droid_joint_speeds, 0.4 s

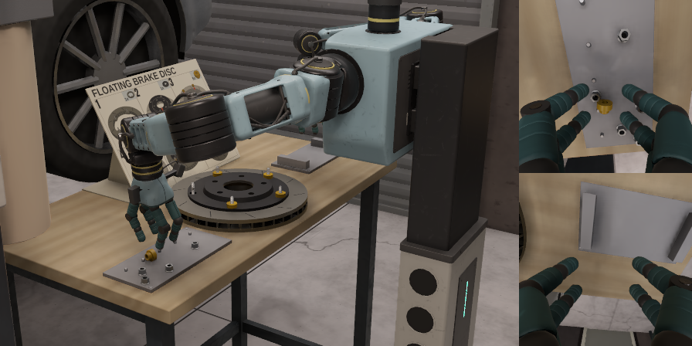R joints 93 78 -99 119 -90 89 -58, 381 -322 969, -10 -2 -100, 17 -99 0, 59, tips 19 -37 131, 19 38 131, -19 37 131, -19 -37 131. L joints 98 87 -116 122 86 -71 27, 362 339 908, -1 -11 -99, -99 12 0, 36, tips 19 26 131, 19 -26 131, -19 -26 131, -19 26 131. Torso joints 734. Base. Camera -565 1375 1546, 52 -78 -35, -84 -55 0

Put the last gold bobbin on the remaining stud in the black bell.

[0.00, 0.00, 0.00, 0.01, 0.00, 0.00, 0.01, 0.48, 0.000, 0.000, 0.000, 0.000, 0.000, 0.000, 0.000, 0.000, 0.000, 0.000, 0.000, 0.000, -0.01, 0.00, 0.00, -0.01, -0.01, 0.02, -0.01, 0.68, 0.000, 0.000, 0.000, 0.000, 0.000, 0.000, 0.000, 0.000, 0.000, 0.000, 0.000, 0.000, 0.000, 0.000, 0.000, 0.000]
